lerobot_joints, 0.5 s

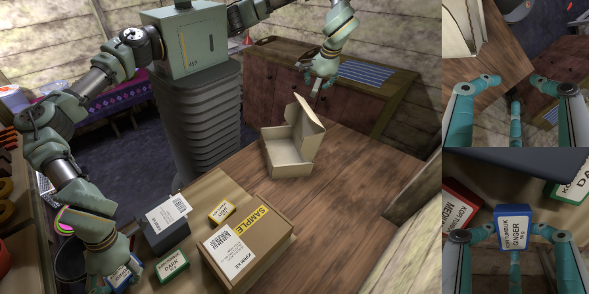R joints 66 66 -77 75 97 -88 54, 510 -570 863, 11 -18 -98, 95 -27 16, 51, tips 0 -39 146, 27 16 146, -27 15 146. L joints 120 39 -128 104 145 -104 81, 440 283 1036, -22 22 -95, -97 6 24, 57, tips 0 37 147, 31 -18 146, -32 -18 146. Torso joints 396. Base. Camera 809 -440 1435, -60 42 -68, 62 78 -6
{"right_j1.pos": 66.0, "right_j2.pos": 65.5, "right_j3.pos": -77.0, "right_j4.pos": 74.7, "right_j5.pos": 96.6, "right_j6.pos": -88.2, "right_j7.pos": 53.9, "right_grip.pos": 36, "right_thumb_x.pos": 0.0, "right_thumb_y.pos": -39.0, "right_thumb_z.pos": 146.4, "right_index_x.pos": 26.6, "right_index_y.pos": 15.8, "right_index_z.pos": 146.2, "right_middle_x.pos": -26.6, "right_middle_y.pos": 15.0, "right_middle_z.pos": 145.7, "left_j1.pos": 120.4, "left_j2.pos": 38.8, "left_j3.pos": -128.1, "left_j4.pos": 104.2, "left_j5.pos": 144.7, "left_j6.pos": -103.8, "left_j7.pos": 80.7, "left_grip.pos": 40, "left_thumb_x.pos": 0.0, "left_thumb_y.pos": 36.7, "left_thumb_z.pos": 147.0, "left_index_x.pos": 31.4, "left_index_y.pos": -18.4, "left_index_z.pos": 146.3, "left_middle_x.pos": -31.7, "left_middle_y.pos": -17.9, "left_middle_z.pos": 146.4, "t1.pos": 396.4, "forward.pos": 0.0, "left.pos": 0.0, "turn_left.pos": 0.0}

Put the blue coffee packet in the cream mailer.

{"right_j1.pos": 74.1, "right_j2.pos": 68.2, "right_j3.pos": -75.3, "right_j4.pos": 79.0, "right_j5.pos": 103.7, "right_j6.pos": -101.0, "right_j7.pos": 58.6, "right_grip.pos": 25, "right_thumb_x.pos": 0.0, "right_thumb_y.pos": -28.9, "right_thumb_z.pos": 144.3, "right_index_x.pos": 17.6, "right_index_y.pos": 7.7, "right_index_z.pos": 142.1, "right_middle_x.pos": -17.0, "right_middle_y.pos": 9.1, "right_middle_z.pos": 142.3, "left_j1.pos": 120.4, "left_j2.pos": 38.8, "left_j3.pos": -128.1, "left_j4.pos": 104.2, "left_j5.pos": 144.7, "left_j6.pos": -103.8, "left_j7.pos": 80.7, "left_grip.pos": 40, "left_thumb_x.pos": 0.0, "left_thumb_y.pos": 37.4, "left_thumb_z.pos": 146.3, "left_index_x.pos": 31.6, "left_index_y.pos": -18.7, "left_index_z.pos": 146.3, "left_middle_x.pos": -31.8, "left_middle_y.pos": -17.8, "left_middle_z.pos": 147.0, "t1.pos": 396.5, "forward.pos": 0.0, "left.pos": 0.0, "turn_left.pos": 0.0}
